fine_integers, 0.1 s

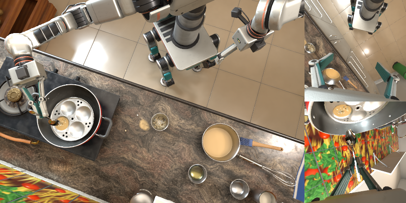R 324 -810 330, 99 -8 -12, 8 100 0, 8. L 414 -65 290, 0 0 -100, 0 100 0, 144. Camera 588 -495 1068, -18 7 -98, 43 90 -1
32408,-80989,32974,684,16851,-626,785,41386,-6512,29008,47,-31412,40,14400

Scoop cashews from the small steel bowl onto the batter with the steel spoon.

34447,-80198,34116,-733,18283,569,643,41402,-6515,28995,37,-31409,36,14400
